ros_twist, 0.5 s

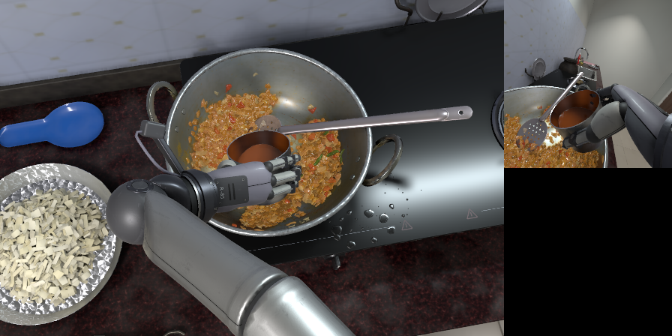R 402 -509 329, 13 -58 -81, -83 -51 23, 79, tips 12 -7 104, 17 87 105, 3 82 105, -11 81 103. Camera 255 -291 1000, 21 -29 -93, -82 -58 -1

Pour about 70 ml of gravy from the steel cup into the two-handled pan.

twist: {linear: {x: 0.002, y: -0.002, z: 0.001}, angular: {x: 0.06, y: 0.09, z: 0.00}}
gripper: {position: 0.063}
thumb: {thumb_x: 0.000, thumb_y: 0.000, thumb_z: 0.000}
index: {index_x: 0.000, index_y: 0.000, index_z: 0.000}
middle: {middle_x: 0.000, middle_y: 0.000, middle_z: 0.000}
ring: {ring_x: 0.000, ring_y: 0.000, ring_z: 0.000}
